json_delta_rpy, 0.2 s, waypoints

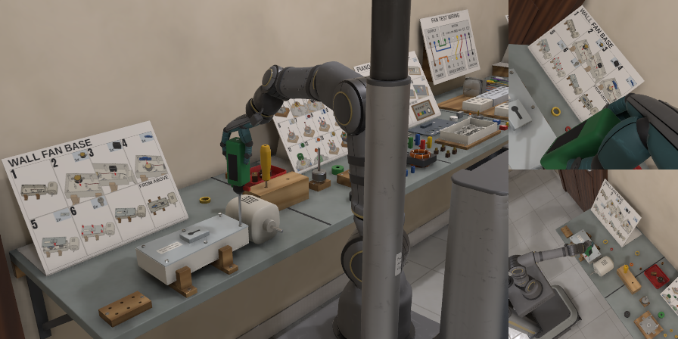R 501 -68 257, 4 4 -100, 98 21 5, 37, tips 14 13 104, 17 62 105, 3 63 105. Base. Camera -447 729 703, 69 -62 -36, -68 -73 -5

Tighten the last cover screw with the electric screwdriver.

{"arm": {"position": {"x": 0.4, "y": 0.0, "z": 4.7}, "rotation": {"roll": -0.1, "pitch": -0.5, "yaw": 6.9}, "grip": 0.27, "thumb": {"thumb_x": 5.3, "thumb_y": 16.5, "thumb_z": -2.5}, "index": {"index_x": -0.3, "index_y": -9.9, "index_z": -2.0}, "middle": {"middle_x": 0.1, "middle_y": -6.2, "middle_z": -1.4}}, "base": {"forward": -0.1, "left": 0.2, "turn_left": 0.0}}
